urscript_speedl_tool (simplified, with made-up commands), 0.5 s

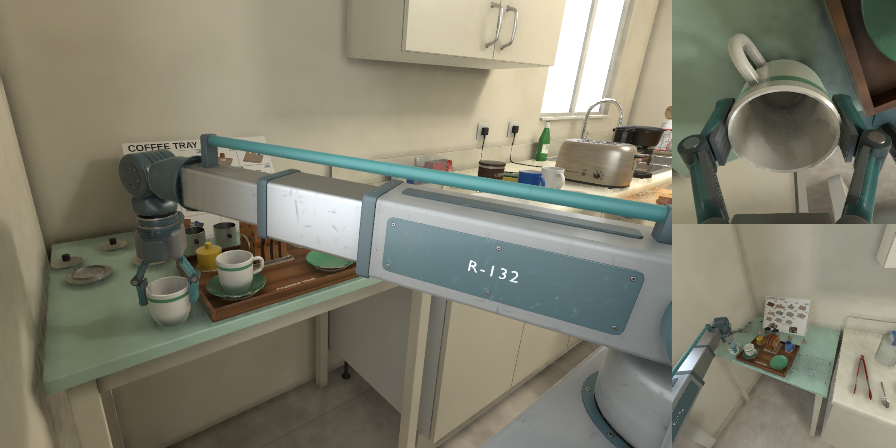R -297 351 598, 0 100 0, 99 0 15, 72. Base. Camera 398, 0 33 95, 100 -1 0

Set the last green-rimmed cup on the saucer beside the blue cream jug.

speedl(in_tool([0.008, 0.015, -0.074, 0.00, 0.00, 0.12]), a=5)
rq_move(93)
set_base([0.000, 0.000, 0.000])
